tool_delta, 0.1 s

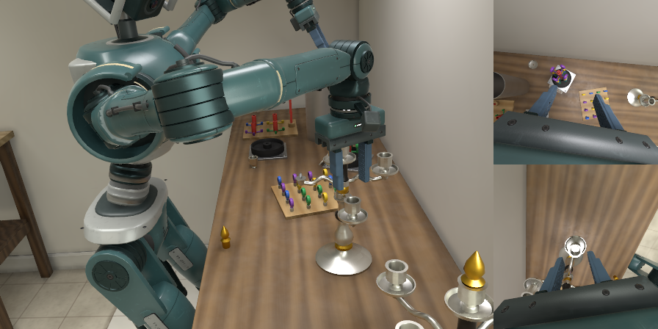R 149 375 728, 1 100 -1, -92 1 -39, 44. L 191 254 1303, 43 90 -9, -19 0 -98, 68. Base. Camera 1439, -4 41 91, 100 10 0

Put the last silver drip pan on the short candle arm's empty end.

R500501485501505484500 L520453510505502491500 B500500500
